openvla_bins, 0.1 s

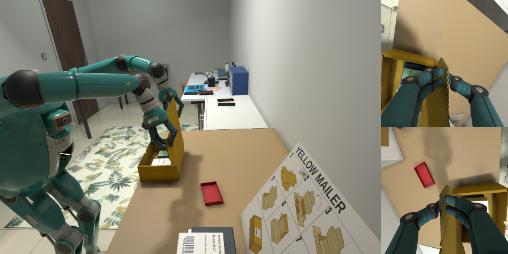R -80 63 807, 37 86 35, -90 25 36, 0, tips 0 -7 142, 12 7 144, -12 8 145. L -66 -54 1078, 37 86 34, 90 -42 8, 0, tips 0 7 143, 12 -8 144, -12 -7 145. Base. Camera 1357, -7 -92 -39

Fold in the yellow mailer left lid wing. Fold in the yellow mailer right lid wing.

125 129 129 133 140 133 0 128 129 128 128 128 128 128 128 128 126 128 128 126 122 126 0 128 128 128 128 128 128 128 128 128 128 128 128
